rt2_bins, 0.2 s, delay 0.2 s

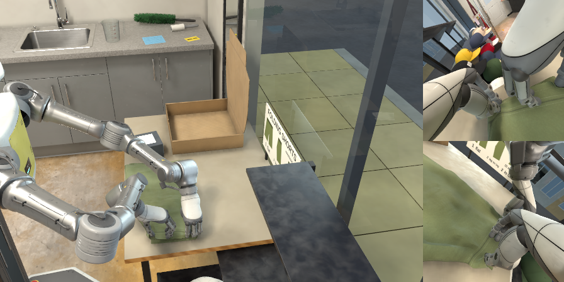R 539 -199 29, 3 0 -100, 100 -7 3, 36, tips 14 24 134, 25 77 136, 6 77 135, -11 77 132. L 645 -230 25, 0 -1 -100, -3 100 -1, 0, tips 17 -42 135, 26 -54 136, 5 -51 135, -11 -51 131. Base. Camera 475 -1244 1139, 20 80 -57, 97 -24 0

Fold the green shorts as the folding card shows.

0 129 128 127 128 128 128 165 128 128 128 128 128 128 128 128 128 128 128 128 128 128 128 128 128 128 255 128 128 128 128 128 128 128 128 128 128 128 128 128 128 128
